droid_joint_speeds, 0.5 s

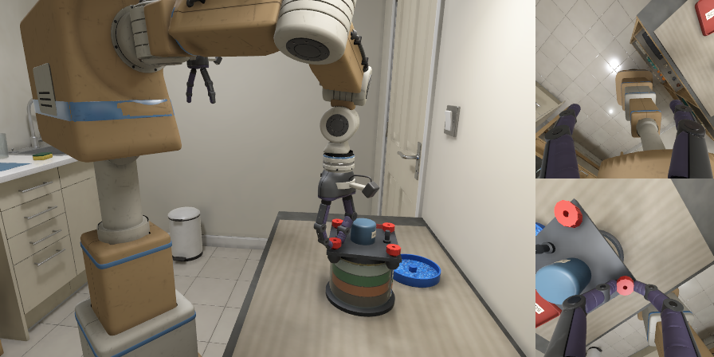R joints 94 81 -117 110 -67 -7 -58, 263 -487 170, 0 1 -100, -100 7 0, 18, tips 0 -17 146, 0 18 146. L joints 128 13 -96 105 -83 36 -88, 327 117 444, 0 0 -100, 0 -100 0, 126, tips 0 75 146, 0 -74 147. Torso joints 671. Base. Camera -256 -869 467, 64 72 -25, 75 -67 -2

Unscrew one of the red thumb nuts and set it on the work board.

[-0.01, 0.01, 0.02, 0.00, -0.01, 0.00, -2.10, 0.97, 0.000, 0.000, 0.000, 0.000, 0.000, 0.000, 0.00, 0.00, 0.00, 0.00, 0.00, 0.00, 0.00, 0.00, 0.000, 0.000, 0.000, 0.000, 0.000, 0.000, 0.001, 0.000, 0.000, 0.000]
